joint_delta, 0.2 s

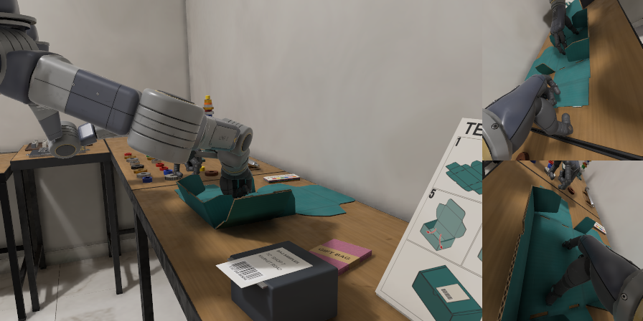R joints 33 69 -98 76 91 -41 -32, 528 -31 773, 3 4 -100, 37 93 5, 96, tips 15 -20 119, 23 105 124, 6 109 124, -10 40 66, -22 39 60. L joints 68 47 -70 80 84 -75 -63, 495 265 792, 7 -13 -99, -46 87 -15, 29, tips 16 -17 107, 16 -78 107, 6 -44 74, -10 -40 66, -22 -38 60. Torso joints 514. Base. Camera 188 -967 1095, 36 91 -20, 93 -37 -3

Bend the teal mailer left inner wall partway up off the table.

R495499494492499492501500t502503502i500501500m501484503r500500500l501501500 L500501500501499499502500t500501500i500500500m500500500r500500500l500500500 B500500500
